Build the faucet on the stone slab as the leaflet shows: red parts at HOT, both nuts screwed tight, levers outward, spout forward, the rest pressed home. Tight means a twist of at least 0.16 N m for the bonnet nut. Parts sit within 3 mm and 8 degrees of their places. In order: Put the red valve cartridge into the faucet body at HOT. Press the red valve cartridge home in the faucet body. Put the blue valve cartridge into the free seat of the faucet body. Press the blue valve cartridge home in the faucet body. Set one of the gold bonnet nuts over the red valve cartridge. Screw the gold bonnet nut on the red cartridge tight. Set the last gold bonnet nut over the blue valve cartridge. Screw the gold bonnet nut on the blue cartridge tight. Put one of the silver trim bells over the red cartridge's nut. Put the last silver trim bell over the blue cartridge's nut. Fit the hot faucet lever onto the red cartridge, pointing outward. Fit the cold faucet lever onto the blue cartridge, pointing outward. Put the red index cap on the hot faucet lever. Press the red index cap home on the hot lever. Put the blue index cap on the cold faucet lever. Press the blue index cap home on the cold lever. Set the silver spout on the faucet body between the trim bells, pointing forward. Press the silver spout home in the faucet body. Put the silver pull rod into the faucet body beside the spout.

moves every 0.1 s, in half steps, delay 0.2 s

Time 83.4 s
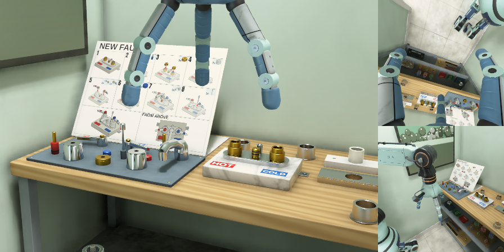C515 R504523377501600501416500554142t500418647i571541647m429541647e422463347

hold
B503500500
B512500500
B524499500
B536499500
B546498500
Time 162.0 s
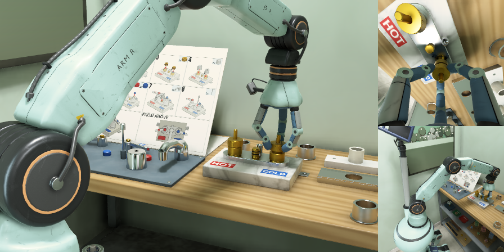C515 R553579505500600499600500496028t500478646i519511645m480510646e496492445

R502500503502610499500
R502500503499612498500
R501500502499610498500i478486487m526487485
R503500501499610498500
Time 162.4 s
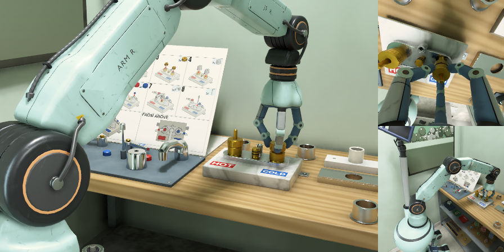C515 R553579505500600500565500424028t500479646i519512645m480511646e496492445

R503500501501612497500
R503500501501608497500
R501500502500590500500
R501500502500572500500
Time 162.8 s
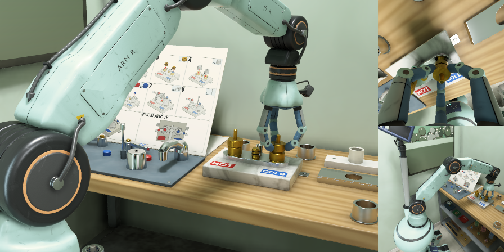C515 R553579505500600500489500401028t500479646i520512645m480512646e495492445

R500500500500540500500
R500500500
Ri476485486m524484485
hold
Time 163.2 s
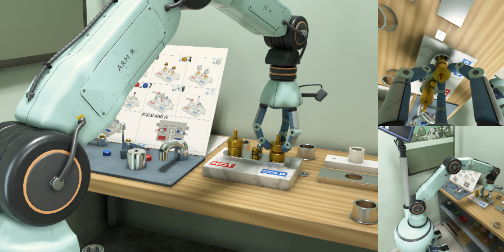C515 R553579506500600500448500415028t500479646i520512645m481512646e496492445

Rt500515493i482489490m519488490
R501500502500496500500t500505498i493496497m507496497
R500500500500492500500t500499500i501500500m499501500
R500502500500490500500t500497500i503501500m498502500
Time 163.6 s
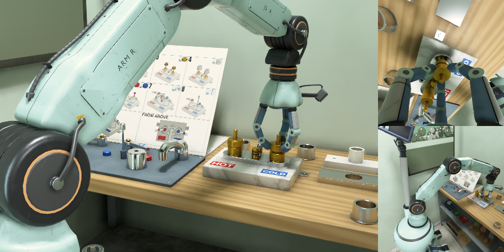C515 R553579506500600500448500414029t500479646i520512645m480512646e496492445

R500502500500486500500t500496500i504501500m497502500
R500500500500466500500i503501500m498502500
R500500500500440500500
R500500500500412500500t500497500m498501500
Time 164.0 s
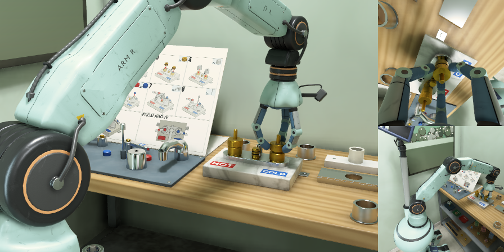C515 R553579506500600500457500410036t500476646i523513646m477514646e496492445

R500500500500394500500t500497500
R500500500500386500500t500497501i501501501
R500500500501384502500
R500500500501382502500
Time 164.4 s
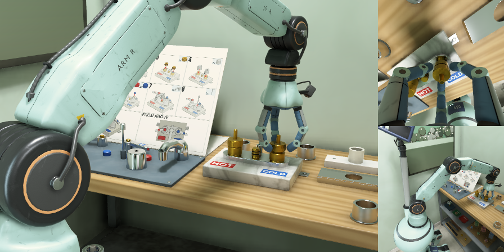C515 R553579506500600500524500403040t500472646i525514646m476515646e496492445

R500500500500380500500t500499500
R500500500500382500500
R500500500500382500500m499500501
R502500499500382500500
